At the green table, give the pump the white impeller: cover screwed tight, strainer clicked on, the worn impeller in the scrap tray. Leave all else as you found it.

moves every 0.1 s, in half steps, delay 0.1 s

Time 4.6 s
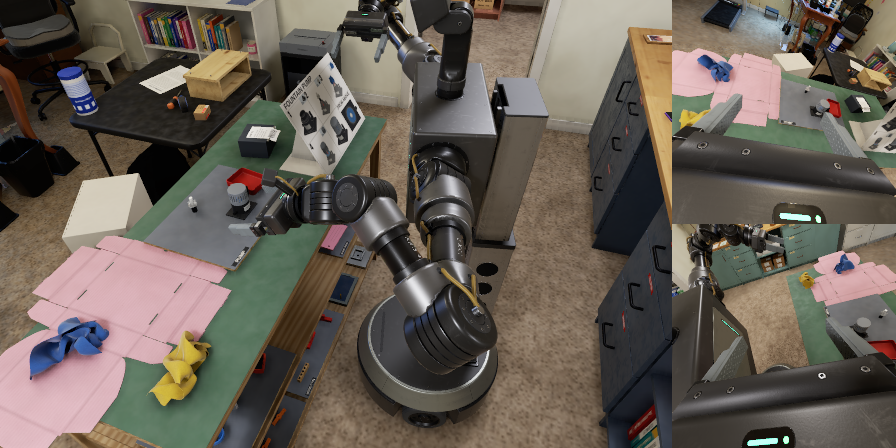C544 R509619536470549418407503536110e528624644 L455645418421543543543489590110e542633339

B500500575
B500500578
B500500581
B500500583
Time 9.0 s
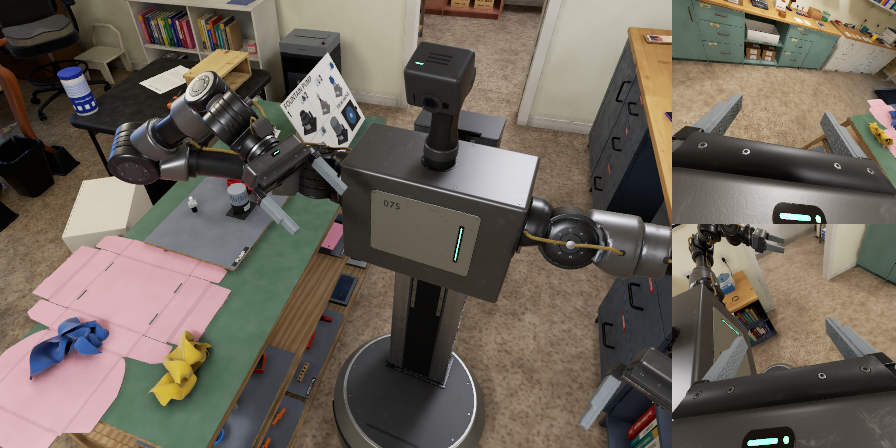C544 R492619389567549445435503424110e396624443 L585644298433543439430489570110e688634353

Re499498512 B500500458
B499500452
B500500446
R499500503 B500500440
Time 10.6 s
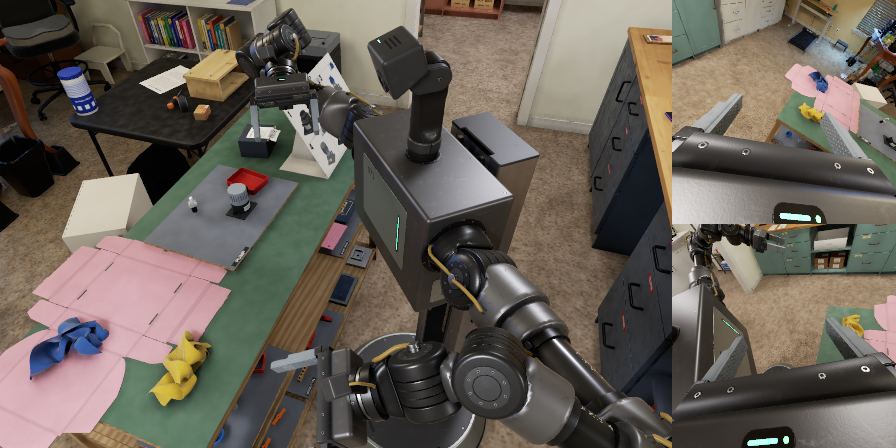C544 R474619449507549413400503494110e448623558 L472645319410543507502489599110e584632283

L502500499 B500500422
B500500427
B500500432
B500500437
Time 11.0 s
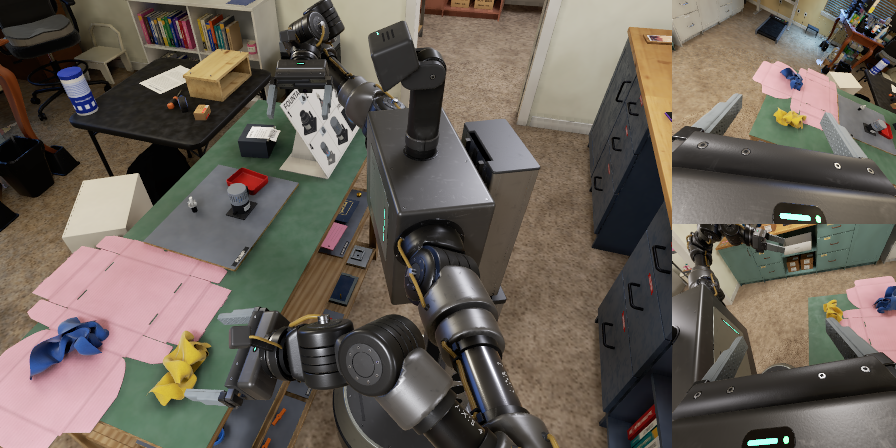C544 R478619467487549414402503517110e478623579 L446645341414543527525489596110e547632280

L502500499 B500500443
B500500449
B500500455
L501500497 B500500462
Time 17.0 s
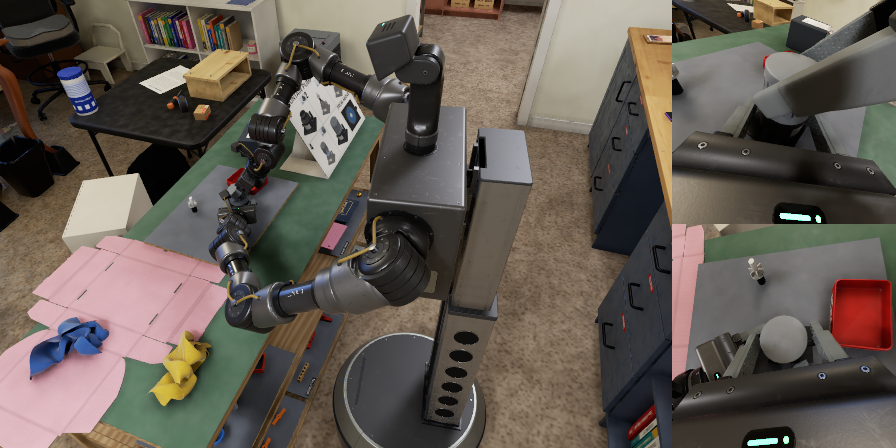C544 R414717521437576515523500597064e473626559 L416729523488534593599500513068e448702400

hold
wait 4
R500496500 L502506499
R500492500 L502512499
R500484500 L502514499
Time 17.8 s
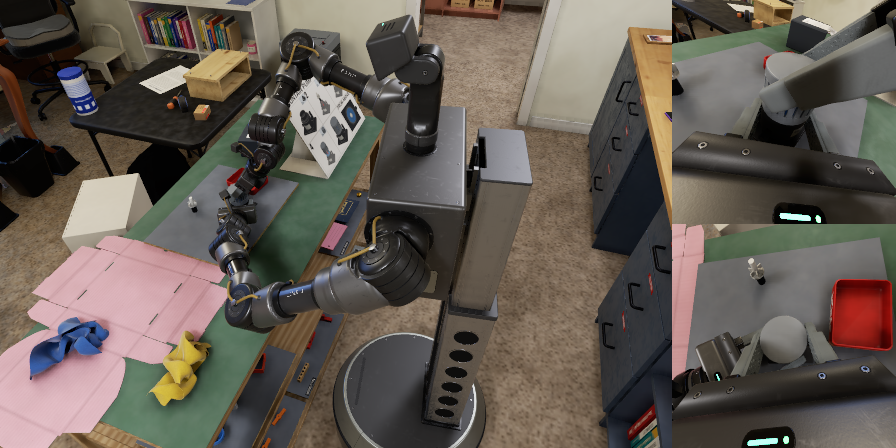C544 R414717521437576515523500597056e473626559 L416729523488534593599500513058e448702400

R500480500
R498470501 L502512499
R499460503 L502510499
R501456502
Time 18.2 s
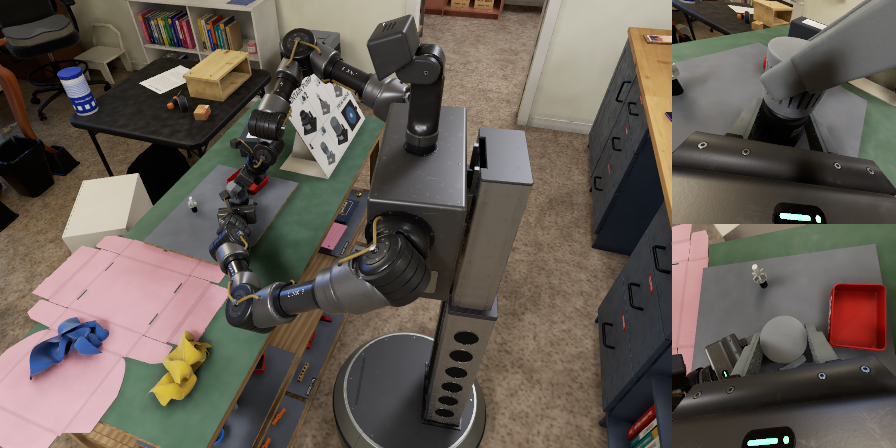C544 R414713521437576515523500597056e474623559 L416729523487533593599500513058e448702400

R500462500 L502508499
R498476501
hold
hold
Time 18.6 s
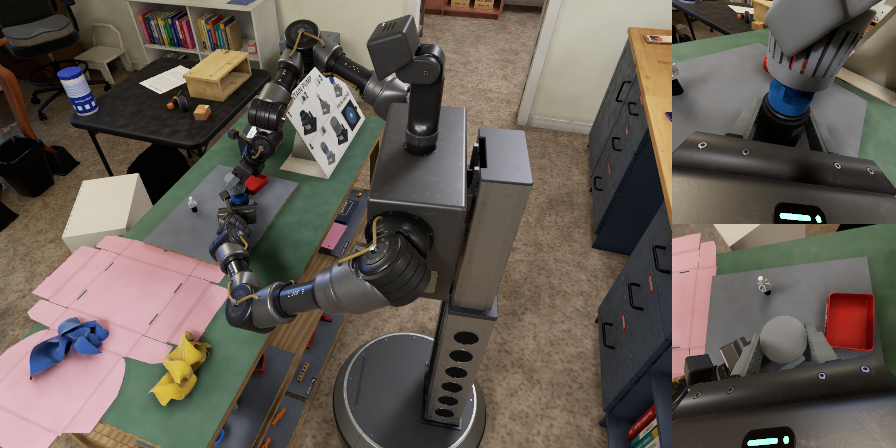C544 R414705521437576515522500597056e476618560 L416729523487533593599500513058e448702400

R500500500
hold
R492496506
R473490517
R448490535
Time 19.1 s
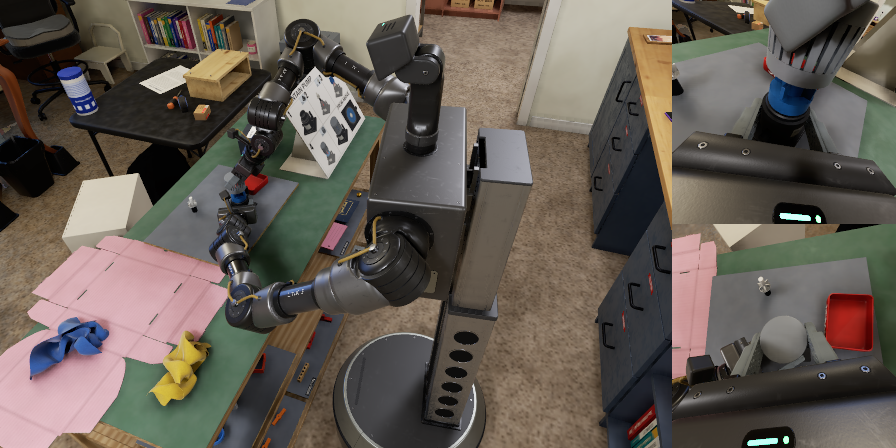C544 R414705522437576515523500597056e476618560 L416729523487533593599500513058e448702400

R423500552e510516522
R406516564498498501500e502532519
R402532564
R413554558
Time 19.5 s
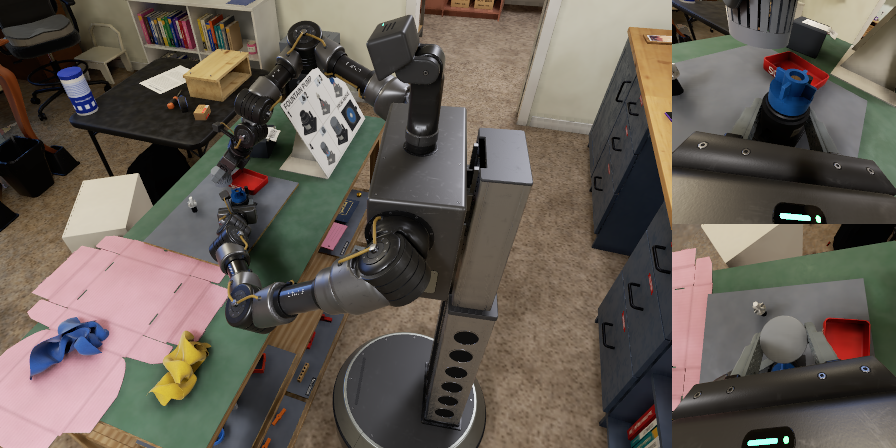C544 R400705531438577514522500597056e477621563 L416729523487533593599500513058e448702400

R428574549501498502500
R448582535
R471574518501498502500e488566497
R490558507e492556502
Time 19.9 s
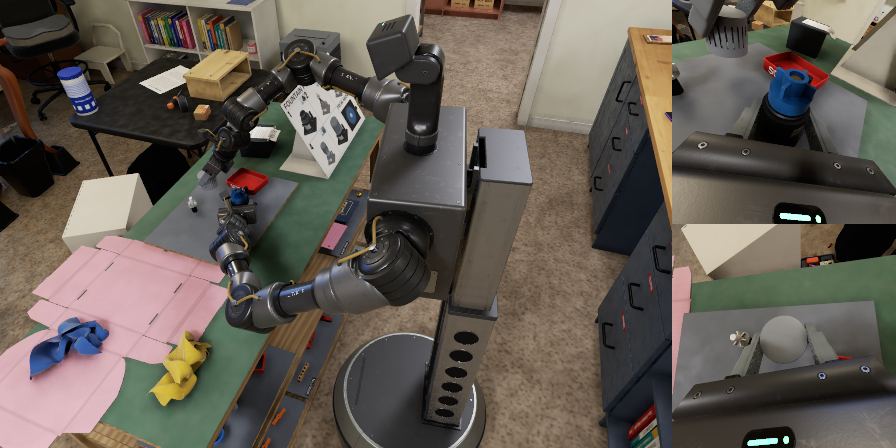C544 R385718541437577514521500598056e474634562 L416729523487533593599500513058e448702400

R499542503
R500524500
hold
hold
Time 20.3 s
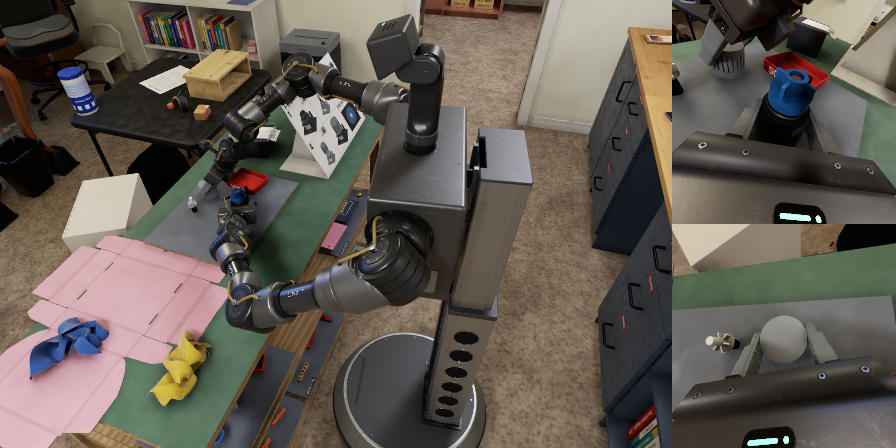C544 R384727542437576514521500598056e473642563 L416729523487533593599500513058e448702400

R500502500
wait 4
R499504503
hold
hold
R501504502500500500514
hold
hold
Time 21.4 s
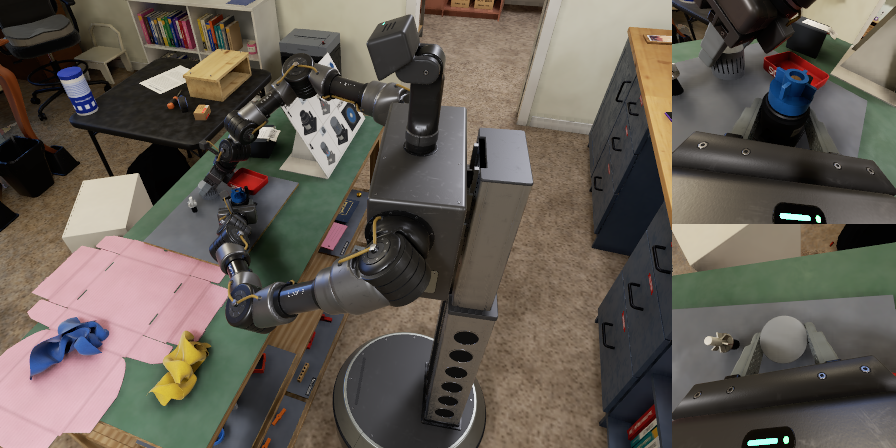C544 R384728542437576514521500598058e473642563 L416729523487533593599500513058e448702400

hold
R498494501
R500466500
R500438500499500498500
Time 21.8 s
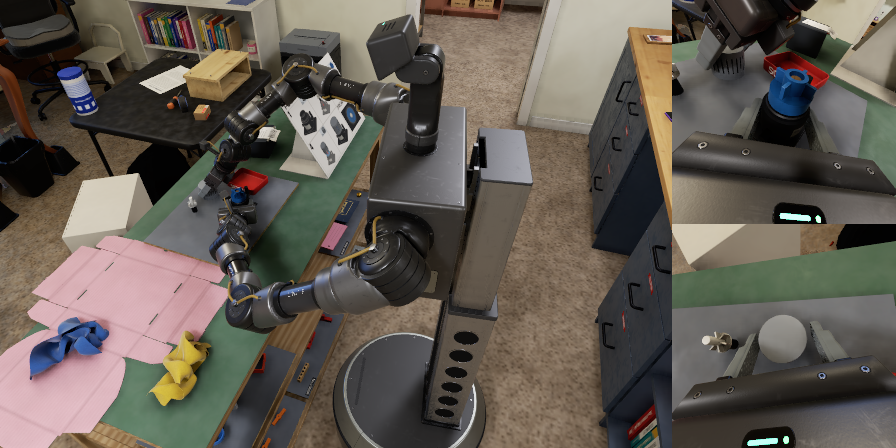C544 R384728542437576514521500598070e473642563 L416729523487533593599500513058e448702400

R505438497495506489500
R515456491490514478496
R532464478486520471500
R549462468485522467494
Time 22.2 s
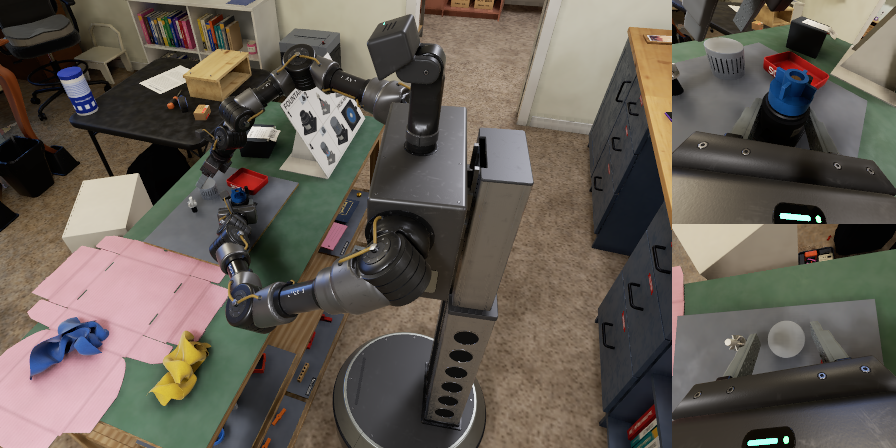C544 R385717542443581513525501597070e473635562 L416729523487533593599500513058e448702400

R564468461486522465500
R569476459486522465500
R571484454486522465500
R573488453486522465500e489478472
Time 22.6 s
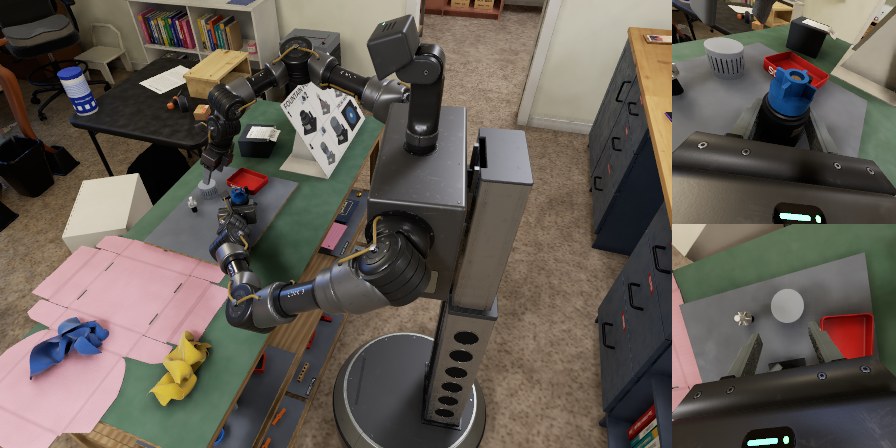C544 R397711535464593512540504592064e471628557 L416729523487533593599500513058e448702400

R573494453484522466500e491470471
R571498454485522467497e492474473
R559506461486520469500e491484476
R544512471487524473500e489494476
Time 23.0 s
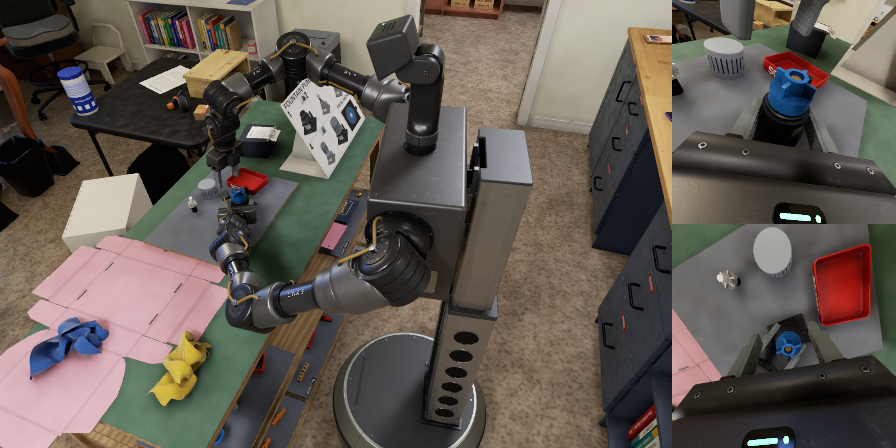C544 R411709525487599505554503584064e470623552 L416729523487533593599500513058e448702400

R524510485490556483500e493498486
R510506493495592494500e496498491
R502502499499614498500e499502498
R500500500499618498500e499502498
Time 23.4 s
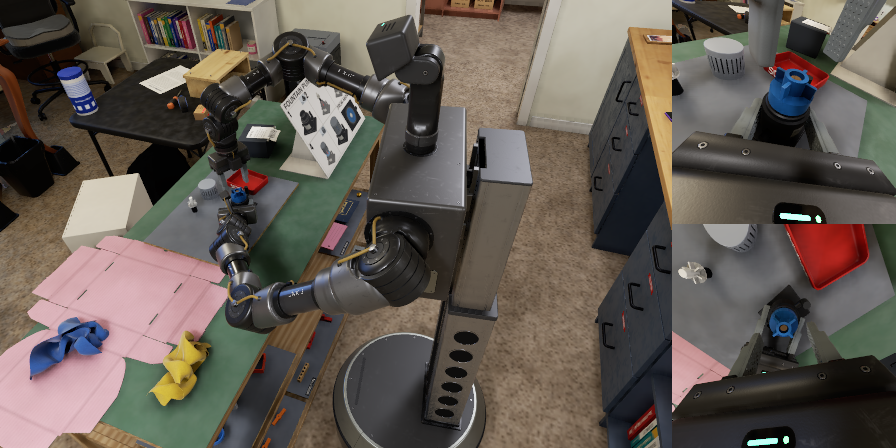C544 R417710521500600500581500558061e468622549 L416729523487533593599500513058e448702400

R498500501499620498500
R498500501500620500500e500500500
R501502502500618500500e499496498
R500500500500620500500e502494499
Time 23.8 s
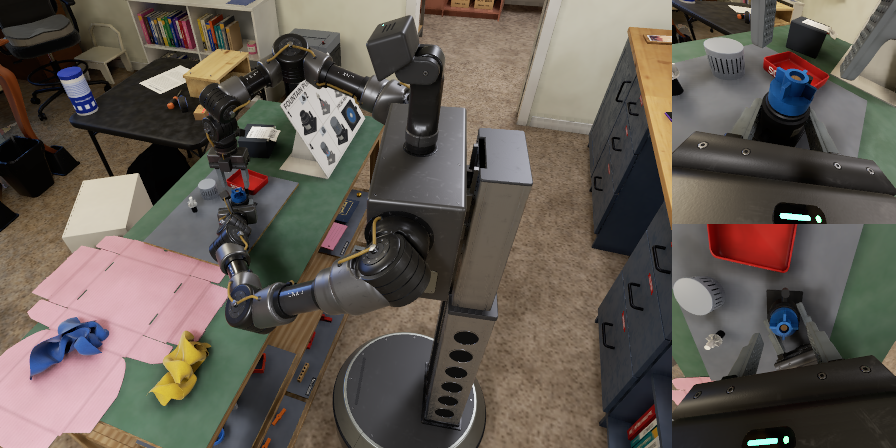C544 R417710521500600500598500479061e468623549 L416729523487533593599500513058e448702400

R500500500500620500500e500500500
R498500501500612500500e500500500
R500500500500572500500
R501502502500530500500
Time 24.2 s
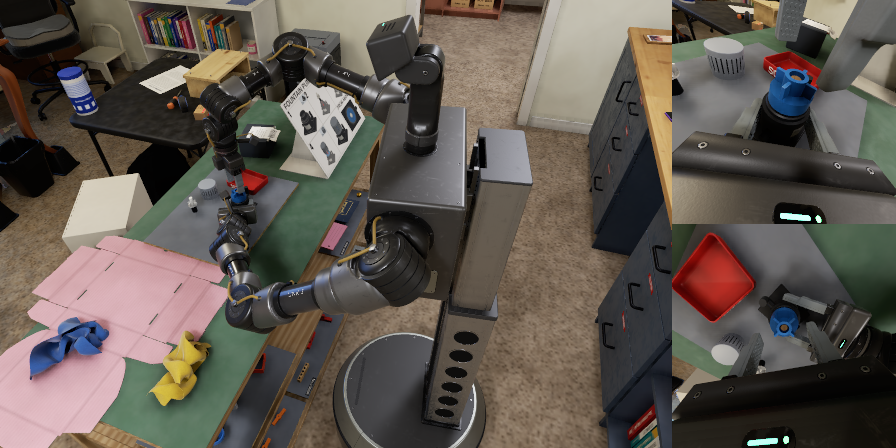C544 R417710521500600500552500414061e468622549 L416729523487533593599500513058e448702400

hold
hold
hold
R500528500500500500496
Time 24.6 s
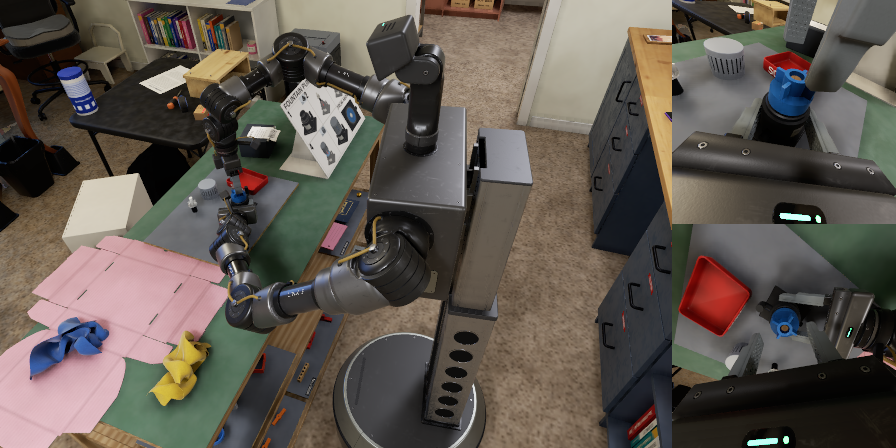C544 R417710521500600500540500408061e468622549 L416729523487533593599500513058e448702400

R500554500500500500493
R501556502
R498536501
R500518500
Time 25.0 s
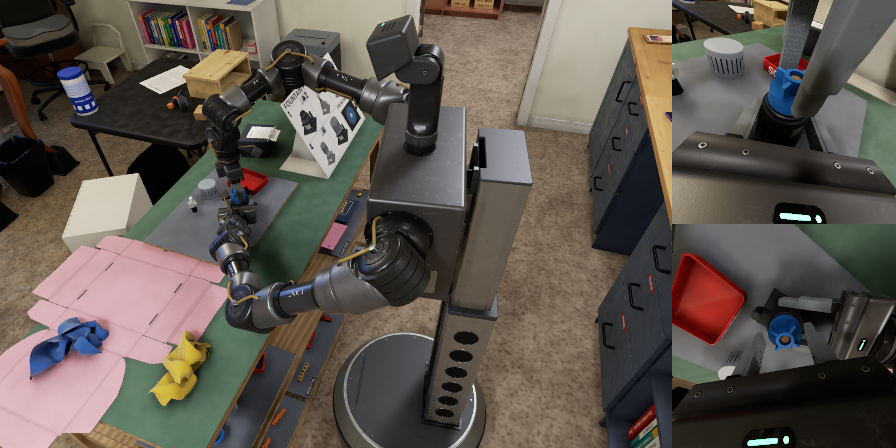C544 R417719521500600500540500408054e467628550 L416729523487533593599500513058e448702400

hold
hold
R500500500500500500480
hold
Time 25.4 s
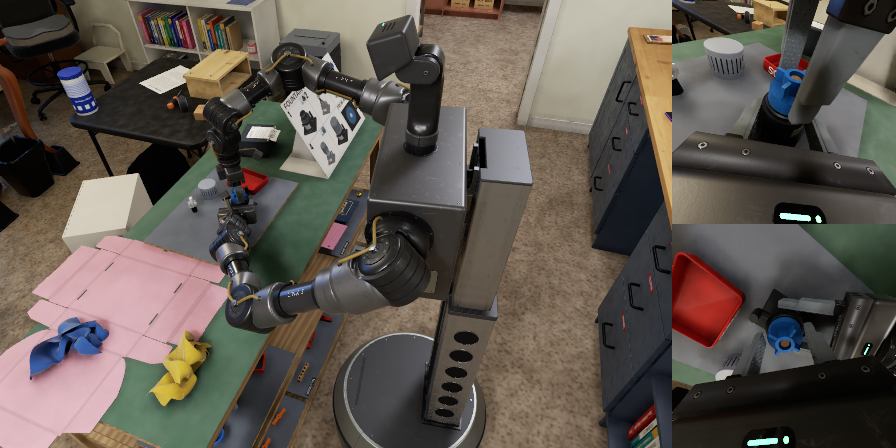C544 R417721521500600500540500408054e467629550 L416729523487533593599500513058e448702400

hold
hold
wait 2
R499498503500454500500
R499498503500408500500e500478491
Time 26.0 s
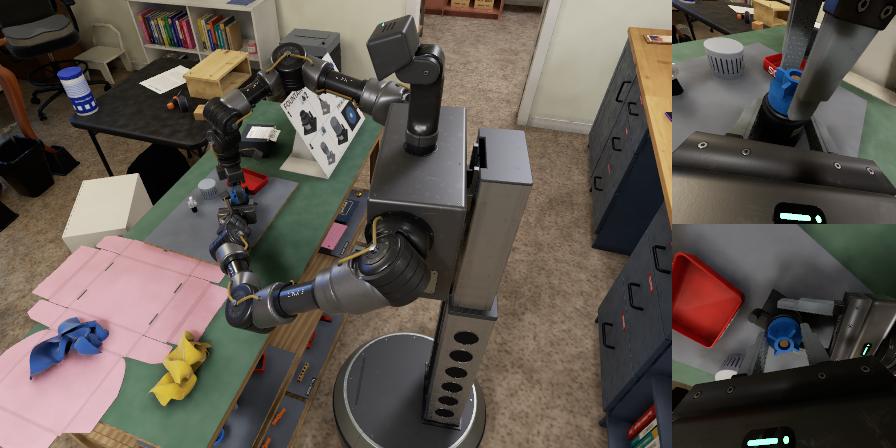C544 R417720521500600500540500408045e467629550 L416729523487533593599500513058e448702400

R499498503500382500500
R499498503500378500500
R499498503500378500500
R501498502500378500500e500492496
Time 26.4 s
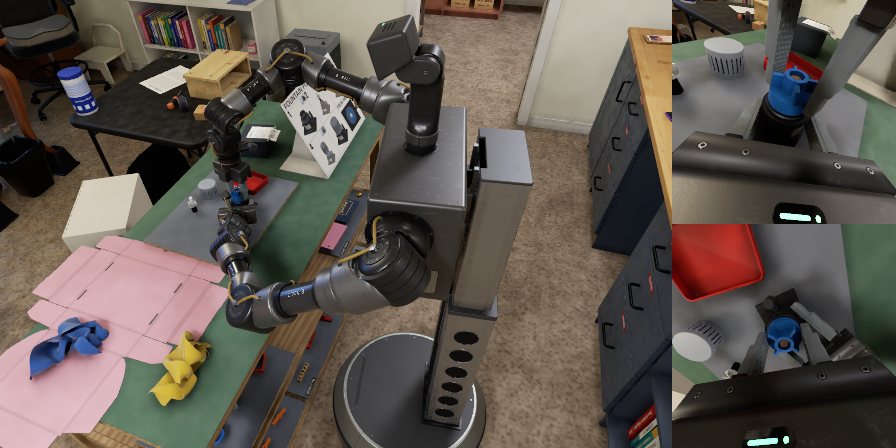C544 R417720521500600500590500456045e467625548 L416729523487533593599500514058e448702400

R500498500502378499500
R501498502502380499500e499500498 L500508500
R501498502500380500500
R501498502500380500500e502500504
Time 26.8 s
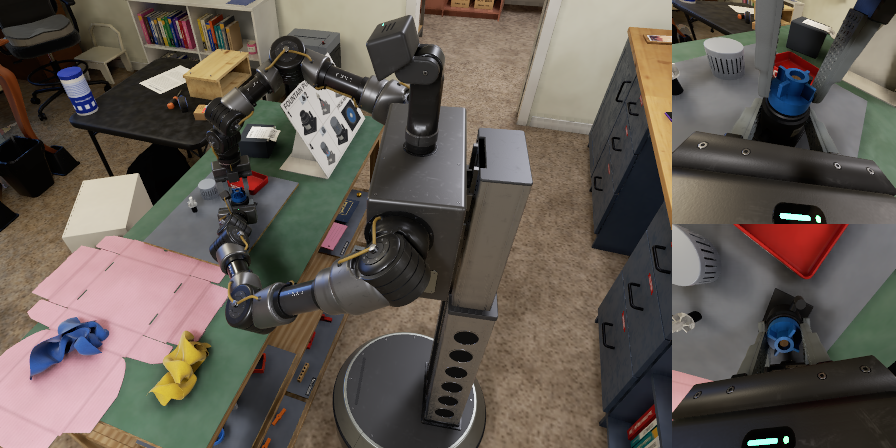C544 R417720521500600500593500537045e467624547 L416729523487533593599500514058e448702400

R501498502502380499500e499500498
R501498502502382499500e500500500 L500508500
R501498502502382499500e500500500
R501498502502380499500
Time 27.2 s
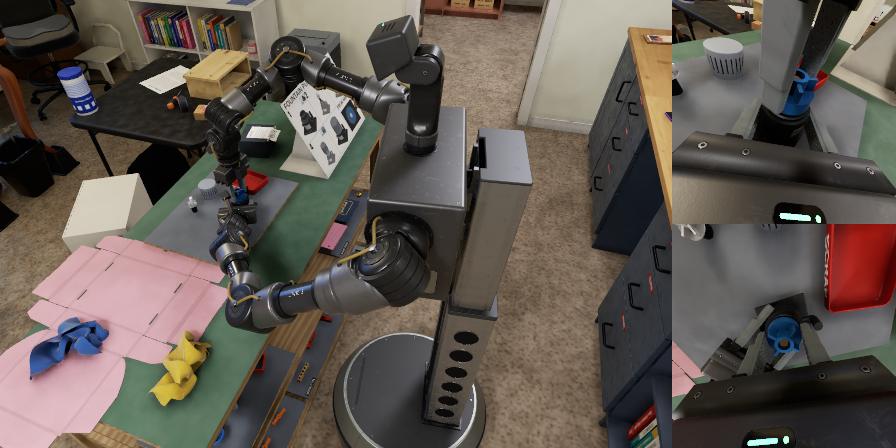C544 R416720521499600500535500594045e467624547 L416729523488533593599500513058e448702400

R501498502502380499500e500500500
R501498502502380499500
R501498502502382499500e501502502
R501498502500380500500e500502500
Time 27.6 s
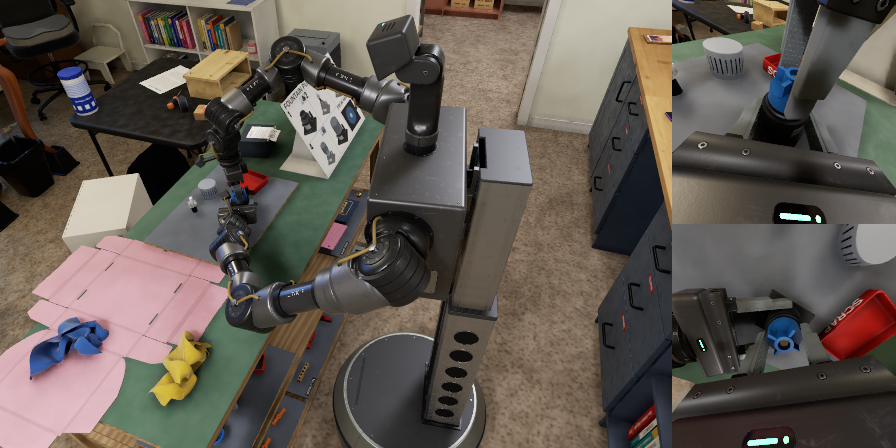C544 R416720521500600500454500589045e467624547 L417729523488533593599500513058e448702400

R501498502500380500500e500500500
R501498502501380502500e498496496
R501498502501380502500
R501498502500380500500
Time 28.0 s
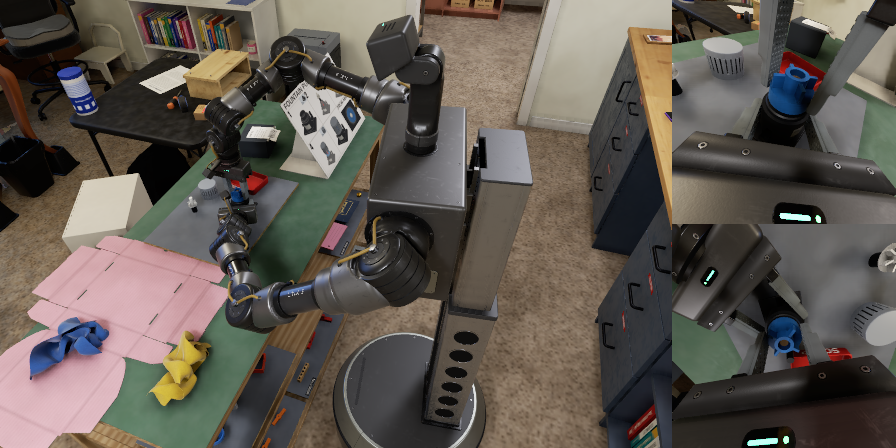C544 R417720521500600500403500526045e467624547 L417729524488533593599500513058e448702400

R501498502500380500500
R501498502501388502510
R501498502501426502508
hold
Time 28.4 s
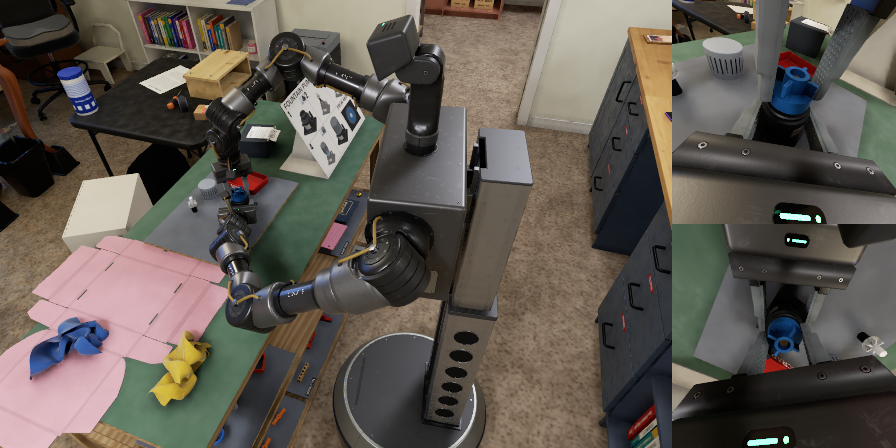C544 R417720521500600499415500448045e467619545 L417729524488533593599500513058e448702400

hold
hold
hold
hold
R498502501500546500500
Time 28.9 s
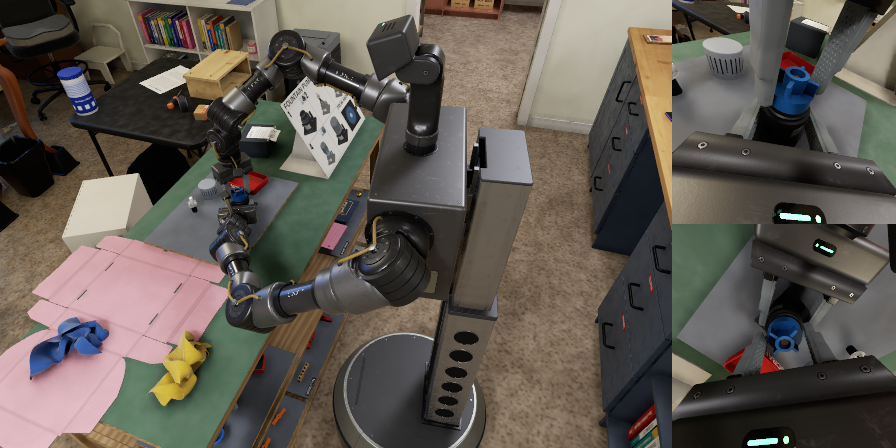C544 R417720521500600500423500436053e467618544 L417729524488533593599500513058e448702400

R498502501499592498500
R498502501499618498500
R498500501500620500500
R499500503500618500500
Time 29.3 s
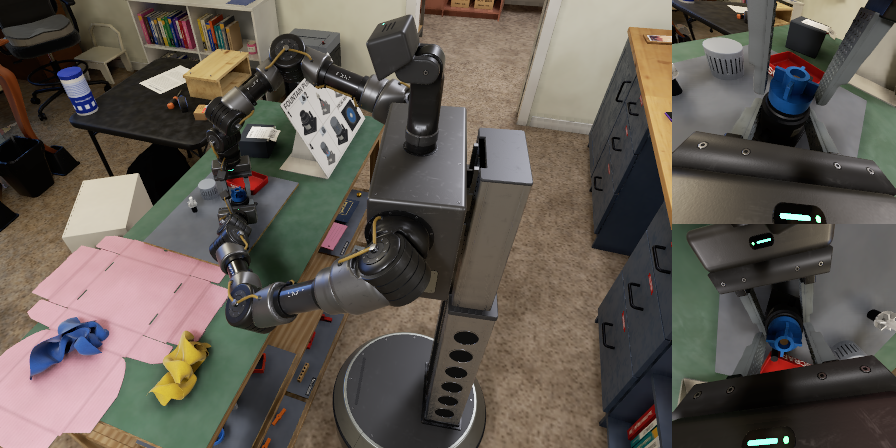C544 R417720521500600500400500492053e467622546 L417729524488533593599500513058e448702400

R501500502500618500500
R500502500500618500500
R500502500500620500500
R500500500500620500500
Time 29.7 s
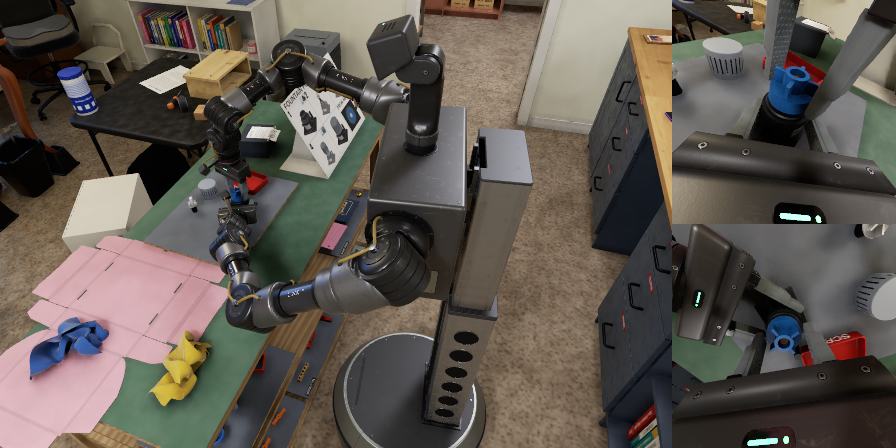C544 R417720521500600500427500568053e467627549 L417729524488533593599500513058e448702400

R498500501500620500500e498510501
R500500500500618500500e499500498
R500500500500618500500e498498496
R500502500500618500500e499500498
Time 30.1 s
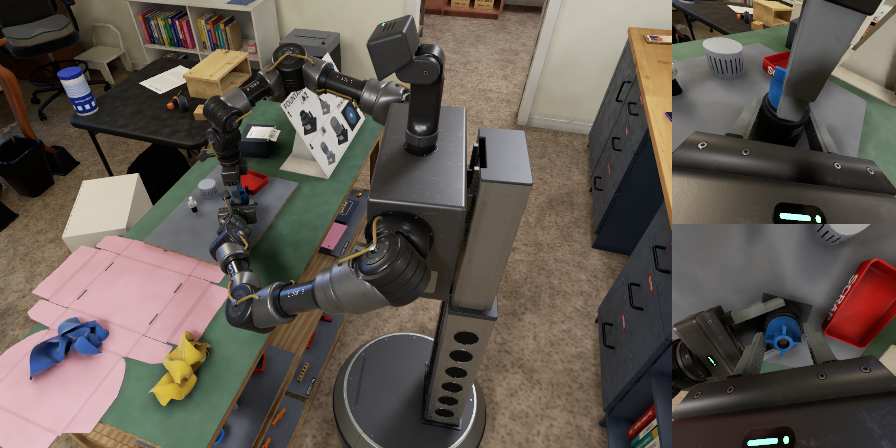C544 R417720521500600500501500600053e467630550 L417729524488533593599500513058e448702400

R498502501500620500500e499500498
R500500500500620500500e499500498
R500500500500620500500e499500498
R500500500500620500500e499498498
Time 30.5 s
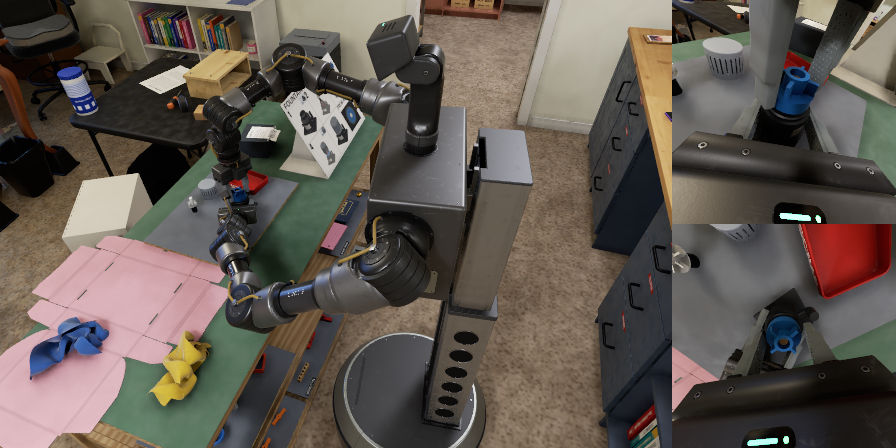C544 R417720521500600500574500567053e467630550 L417729524488533593599500513058e448702400

R498500501500620500500e499500498
R500500500499620498500e500500500
R500502500499620498500e500502500
R500502500500620500500e500500500
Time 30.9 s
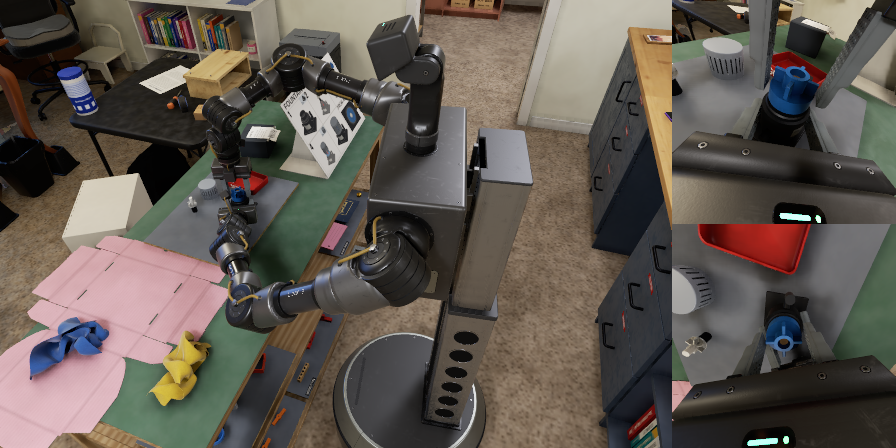C544 R417720521500600500599500490053e467630550 L417729524488533593599500513058e448702400

R500502500500620500500e501502502
R500500500500620500500e501500502
R498500501500612500500e501502502
R498500501500572500500
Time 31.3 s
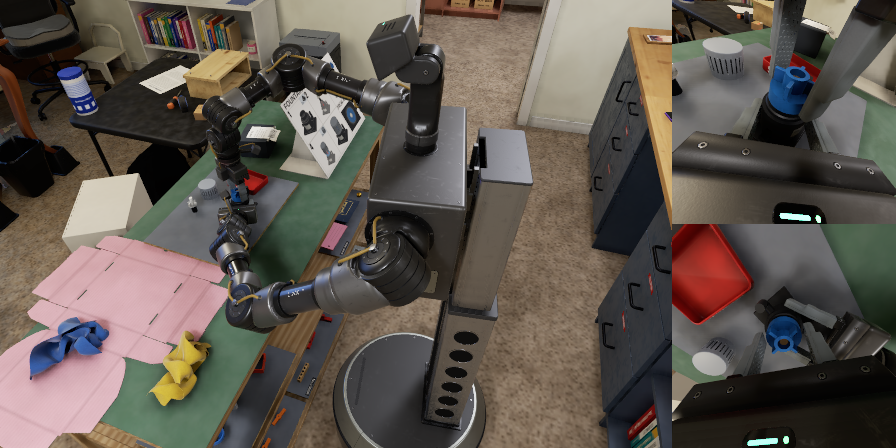C544 R417720521500600500559500419053e467630550 L417729524488533593599500513058e448702400

R500500500500530500500
hold
R500500500500500500481
hold
hold
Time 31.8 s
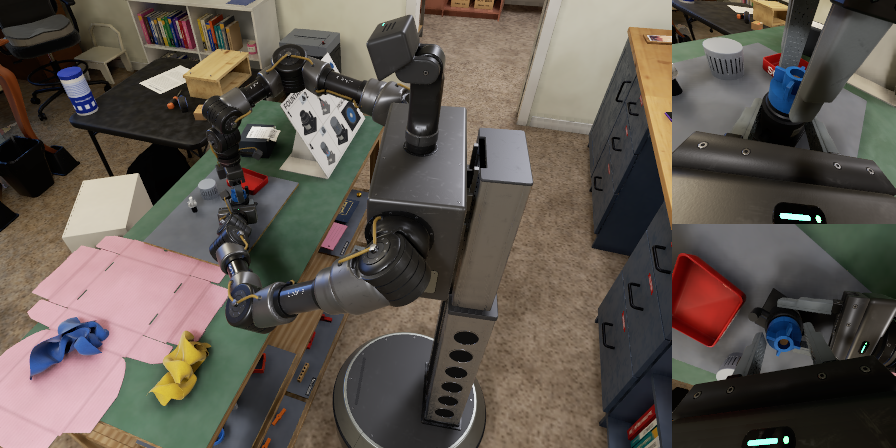C544 R417720521500600500540500408053e467631550 L417729524488533593599500513058e448702400

hold
hold
hold
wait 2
R498500501500454500500
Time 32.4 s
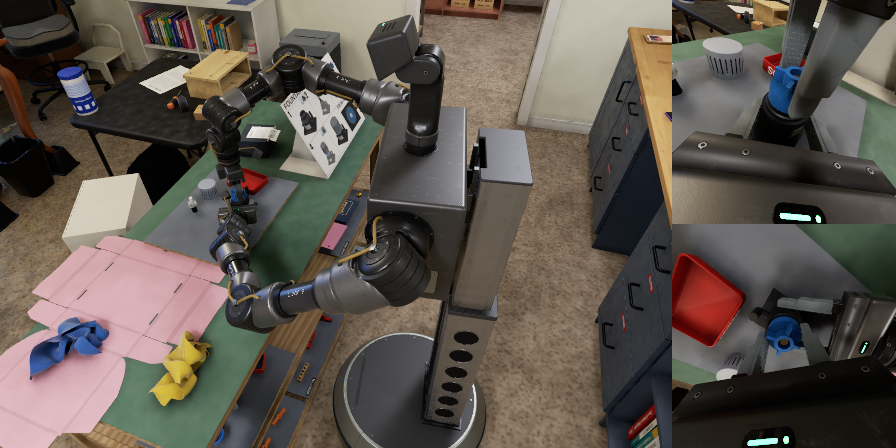C544 R417720521500600500540500408045e467631550 L417729524488533593599500513058e448702400

R500500500500408500500e501478493
R501500502500382500500
R501500502500380500500
R501500502500380500500e501472488
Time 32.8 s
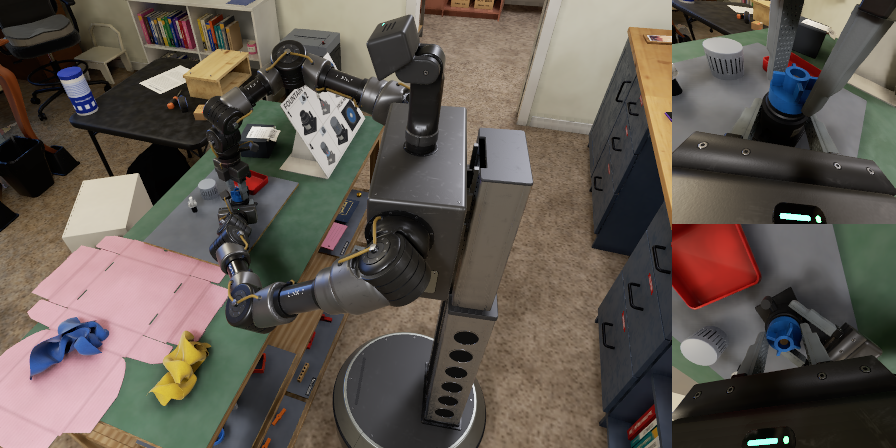C544 R417720521500600500585500448045e467627549 L417729524488533593599500513058e448702400

R501498502500380500500
R501498502500380500500e502484495
R501498502500380500500e499498498
R501498502500380500500e500500500
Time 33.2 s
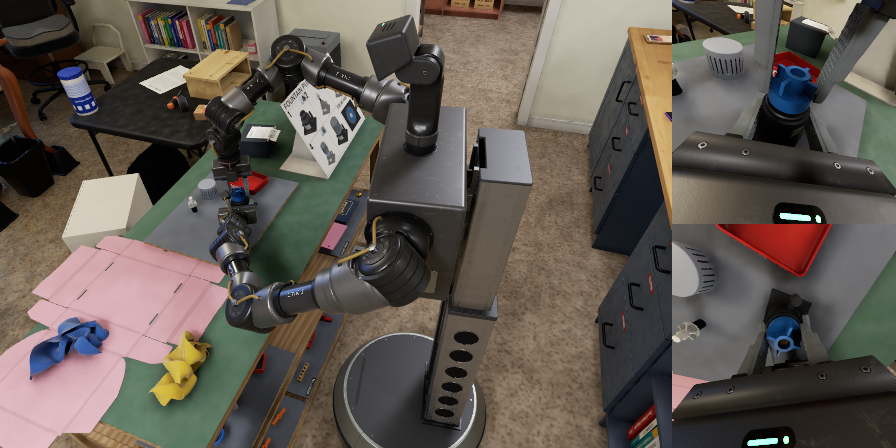C544 R417719521500600500596500528045e467623547 L417729524488533593599500513058e448702400

R501498502502380499500e500502500
R501498502502382499500
R501498502502380499500e501500502
R501498502502380499500e501500502
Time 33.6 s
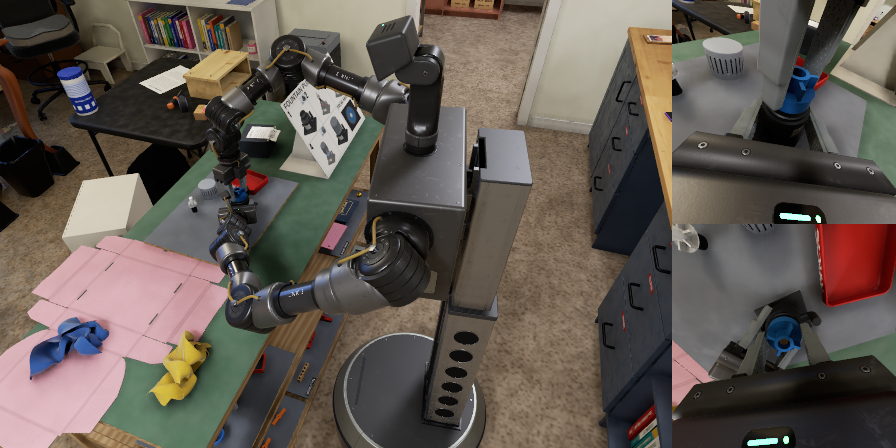C544 R417719521499600500544500590045e467623548 L417729524488533593599500513058e448702400

R502498504502382499500e501500502
R502496504502382499500e498498496
R502496504502382499500
R502496504502380499500e500500500
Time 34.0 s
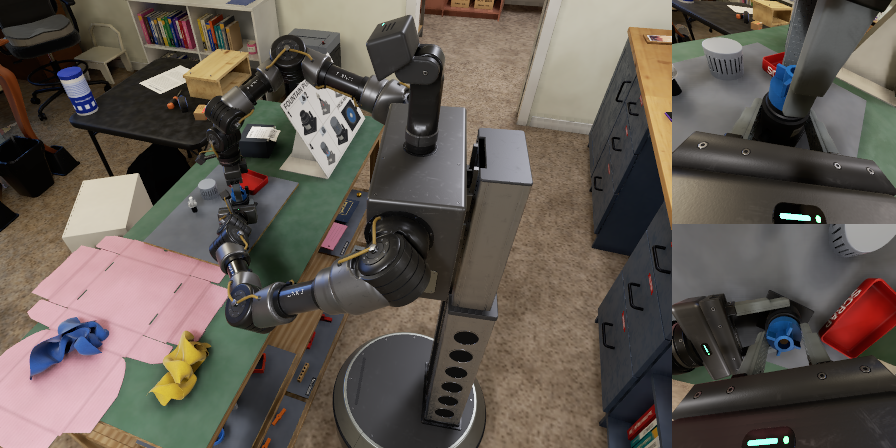C544 R417719521500600499463500593045e467623548 L417729524488533593599500513058e448702400

R502496504502382499500
R502496504500382500500e501500502
R501496502501380502500e500498500
R501496502501380502500e500498500
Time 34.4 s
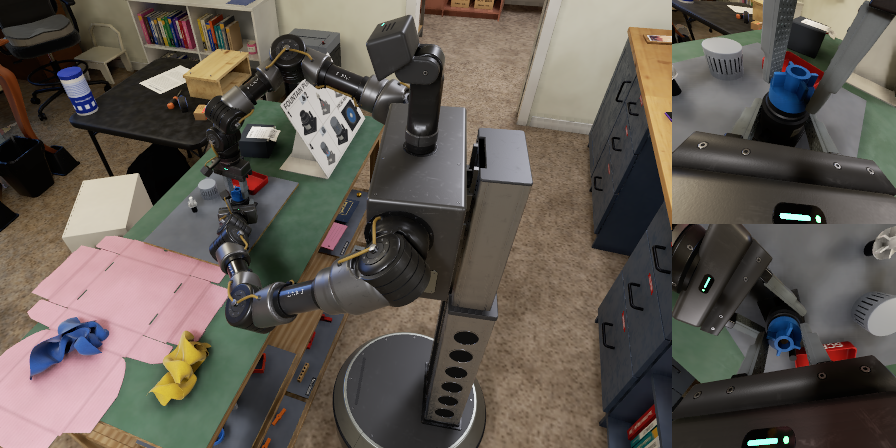C544 R417719521500600499407500536045e467623548 L417729524488533593599500513058e448702400

R501496502500380500500
R501496502500382500500
R501496502501390502500
R500496500501428502500
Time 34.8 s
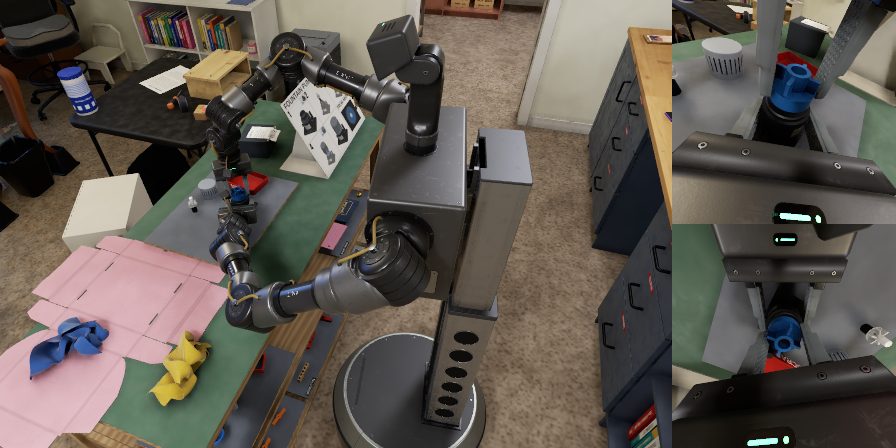C544 R417719521500600499411500455045e467621546 L417729524488533593599500513058e448702400

R500500500500470500500
R498500501
hold
hold
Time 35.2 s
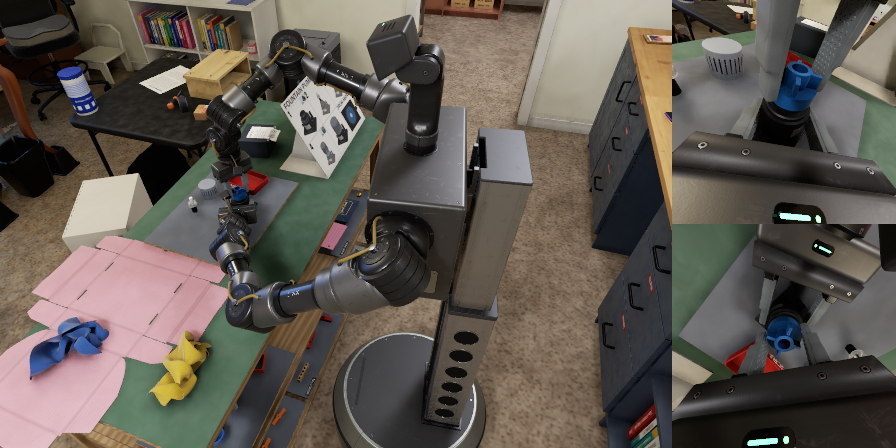C544 R417718521500600499423500436045e467618545 L417729524488533593599500513058e448702400

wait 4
R497488499
R497476499
R500464500
R502464499
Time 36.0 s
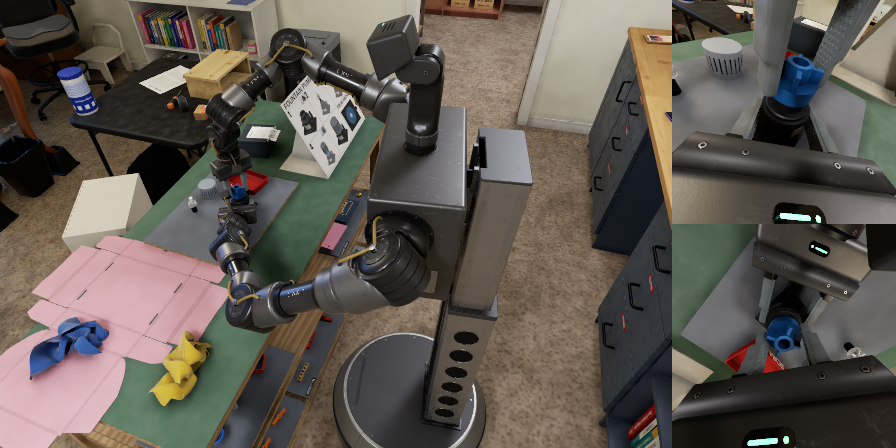C544 R417716521500600500423499436045e468617545 L417729524488533593599500513058e448702400

R500474500
hold
hold
hold
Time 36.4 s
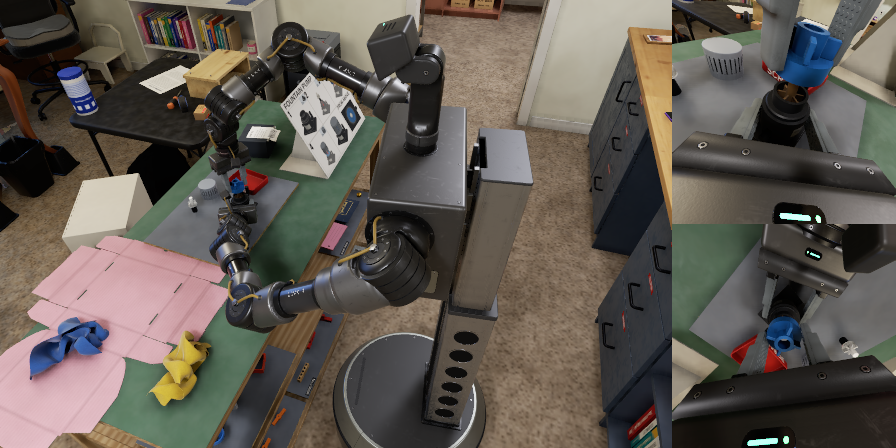C544 R417711521500600499423499436045e469614545 L417729524488533593599500513058e448702400

R498500501500546500500
R498500501500592500500
R498502501500618500500
R501500502500612500500
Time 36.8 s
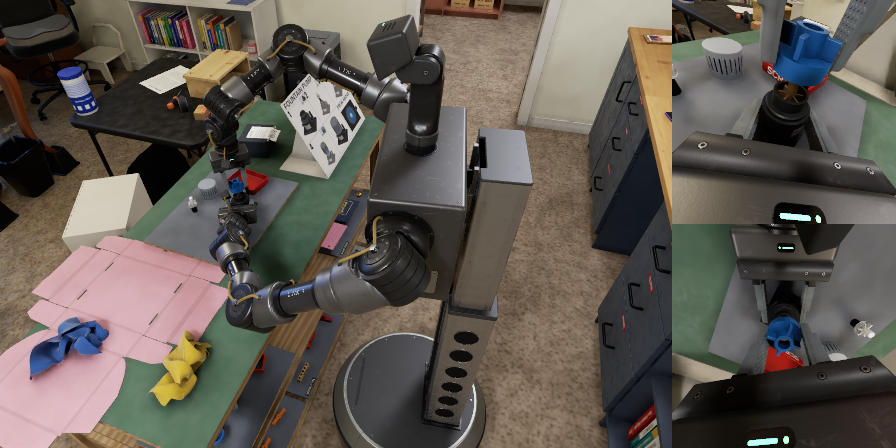C544 R417711521500600500404499472045e469616546 L417729524488533593599500513058e448702400

R511496506500586500500
R524494513500556500500
R542500524500542500500
R556512531499540498500
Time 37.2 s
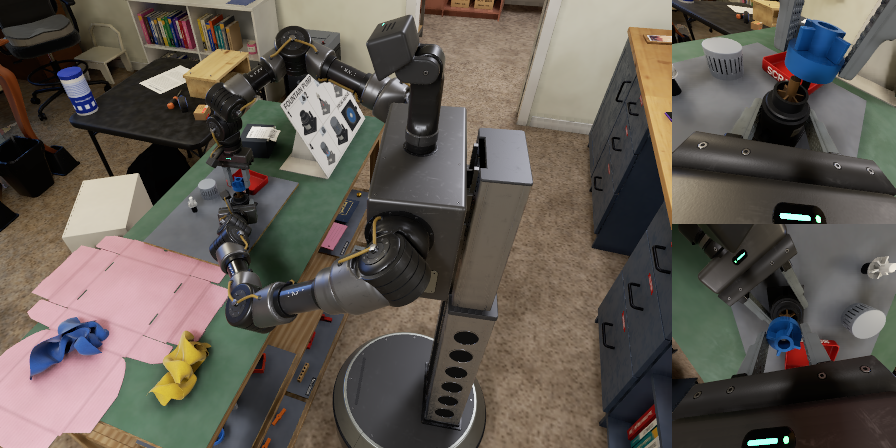C544 R420710523499600500403499526045e470619551 L417729524488533593599500513058e448702400

R563522535499542498500
R560530534499542498500
R555538532500542500500
R550548527500542500500
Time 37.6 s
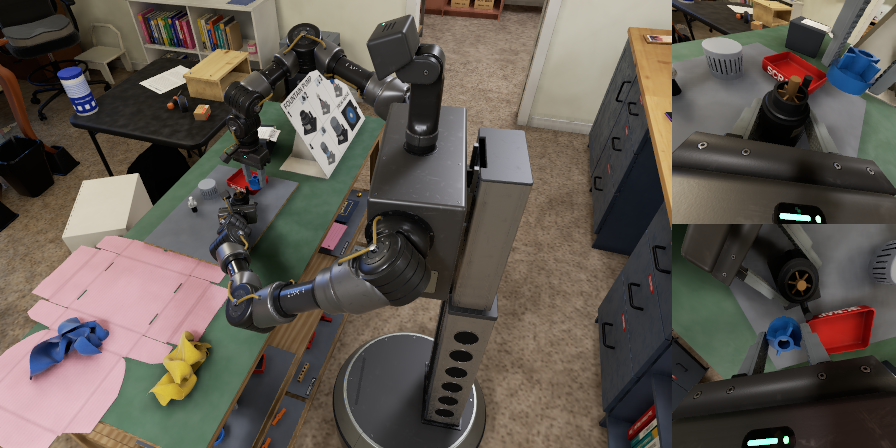C544 R432715530500600500415500553045e477621563 L417729524488533593599500513058e448702400

R542556524500542500500
R533560520499540498500e512536525
R521554512499536498500
R509544505500530500500
